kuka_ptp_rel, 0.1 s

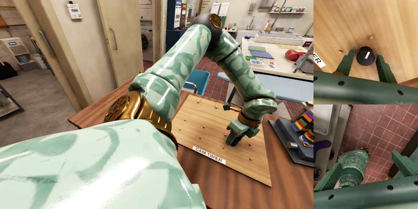R joints 115 60 -95 114 -118 116 -165, 445 -281 175, 0 0 -100, 0 -100 0, 110. L joints -42 135 21 105 -84 55 125, 470 352 31, 0 1 -100, 97 24 0, 48. Torso joints 287. Base. Head 83 38. Camera 97 85 475, 9 78 -62, 99 -12 0

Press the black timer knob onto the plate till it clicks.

L: PTP_REL {A1 -0.14, A2 0.13, A3 0.11, A4 -0.14, A5 0.10, A6 0.03, A7 -0.03}
L: GRIP(8.4)
